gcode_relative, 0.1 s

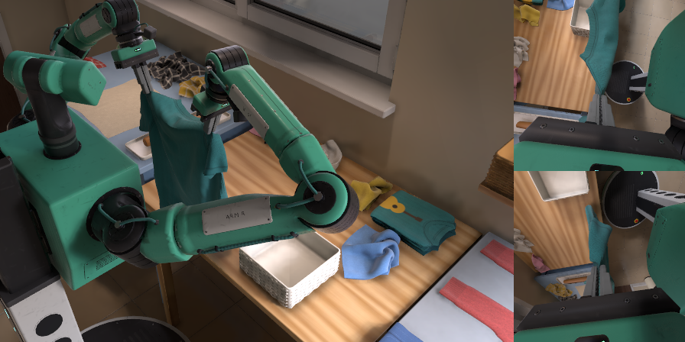R 368 -121 444, 0 37 -93, -100 0 0, 4. L 362 146 443, 1 -37 -93, -100 0 -1, 2. Base. Camera -235 -946 1114, 53 58 -62, 74 -68 0

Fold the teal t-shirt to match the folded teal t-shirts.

T1 G91 G1 X-14.5 Y-0.3 Z-6.5 A-0.3 B0.1 C0.2 S5.9
T2 G91 G1 X-14.2 Y-0.5 Z-7.3 A0.0 B0.0 C0.0 S0.0
